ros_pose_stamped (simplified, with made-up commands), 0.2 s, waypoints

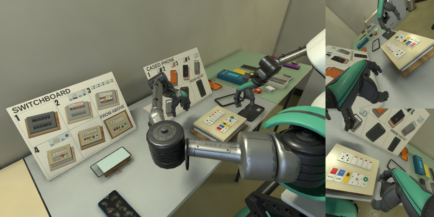R 392 -118 120, -27 5 -96, 95 -17 -27, 56, tips 15 12 124, 24 82 125, 6 82 126, -10 40 66, -22 39 60. L 568 124 99, 0 -4 -100, -6 100 -4, 57, tips 15 -11 124, 23 -83 125, 6 -83 125, -10 -40 66, -21 -39 60. Camera 17 612 633, 67 -47 -58, -59 -81 -2
right_pose: {position: {x: 0.3922, y: -0.1180, z: 0.1200}, orientation: {x: -0.760, y: -0.636, z: 0.085, w: 0.107}}
right_gripper: {position: 0.0556}
right_thumb: {thumb_x: 0.0154, thumb_y: 0.0117, thumb_z: 0.1242}
right_index: {index_x: 0.0237, index_y: 0.0824, index_z: 0.1254}
right_middle: {middle_x: 0.0059, middle_y: 0.0821, middle_z: 0.1256}
right_ring: {ring_x: -0.0098, ring_y: 0.0402, ring_z: 0.0661}
right_little: {little_x: -0.0217, little_y: 0.0393, little_z: 0.0596}
left_pose: {position: {x: 0.5678, y: 0.1244, z: 0.0992}, orientation: {x: 0.031, y: -0.999, z: 0.021, w: 0.003}}
left_gripper: {position: 0.0573}
left_thumb: {thumb_x: 0.0154, thumb_y: -0.0106, thumb_z: 0.1243}
left_index: {index_x: 0.0234, index_y: -0.0830, index_z: 0.1253}
left_middle: {middle_x: 0.0061, middle_y: -0.0829, middle_z: 0.1252}
left_ring: {ring_x: -0.0099, ring_y: -0.0400, ring_z: 0.0660}
left_little: {little_x: -0.0215, little_y: -0.0392, little_z: 0.0597}

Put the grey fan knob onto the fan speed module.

right_pose: {position: {x: 0.4151, y: -0.1715, z: 0.1300}, orientation: {x: -0.699, y: -0.706, z: 0.077, w: 0.080}}
right_gripper: {position: 0.0553}
right_thumb: {thumb_x: 0.0153, thumb_y: 0.0116, thumb_z: 0.1241}
right_index: {index_x: 0.0237, index_y: 0.0819, index_z: 0.1256}
right_middle: {middle_x: 0.0059, middle_y: 0.0820, middle_z: 0.1256}
right_ring: {ring_x: -0.0098, ring_y: 0.0402, ring_z: 0.0670}
right_little: {little_x: -0.0215, little_y: 0.0394, little_z: 0.0596}
left_pose: {position: {x: 0.5889, y: 0.1708, z: 0.0992}, orientation: {x: 0.203, y: -0.979, z: 0.013, w: 0.003}}
left_gripper: {position: 0.0574}
left_thumb: {thumb_x: 0.0155, thumb_y: -0.0121, thumb_z: 0.1243}
left_index: {index_x: 0.0239, index_y: -0.0810, index_z: 0.1253}
left_middle: {middle_x: 0.0061, middle_y: -0.0819, middle_z: 0.1252}
left_ring: {ring_x: -0.0099, ring_y: -0.0400, ring_z: 0.0658}
left_little: {little_x: -0.0213, little_y: -0.0392, little_z: 0.0597}
